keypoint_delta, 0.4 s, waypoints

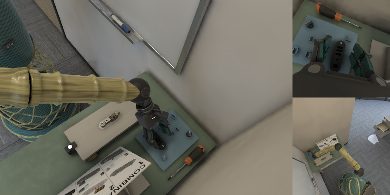R 123 745 238, 43 79 -45, -72 0 -69, 64. Base. Camera 1595, 8 87 49, 100 -10 0

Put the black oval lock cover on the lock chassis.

R499529503488500487510499510 B500500500
